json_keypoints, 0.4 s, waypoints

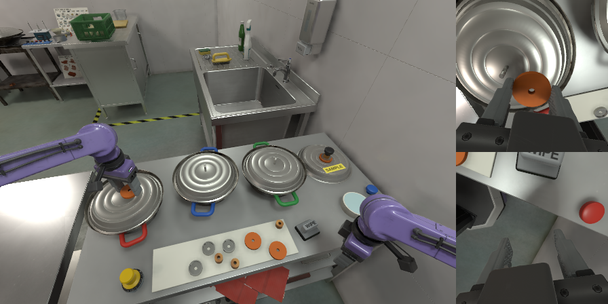R 322 -346 85, 0 -1 -100, 71 -71 0, 63. L 512 301 160, 0 0 -100, -26 -97 0, 53. Base. Camera 132 -3 682, 72 -3 -70, -4 -100 0
{"right": {"points": [322.3, -345.3, 205.4, 292.9, -316.7, 85.3, 351.7, -375.3, 85.6]}, "left": {"points": [512.3, 301.3, 280.1, 502.6, 265.4, 160.2, 521.7, 336.2, 159.9]}, "base": [0.0, 0.0, 0.000]}

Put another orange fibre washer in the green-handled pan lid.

{"right": {"points": [346.3, -236.9, 195.4, 314.9, -204.8, 75.4, 378.2, -268.9, 75.5]}, "left": {"points": [531.8, 345.8, 280.1, 523.7, 315.5, 160.0, 540.2, 376.7, 160.2]}}
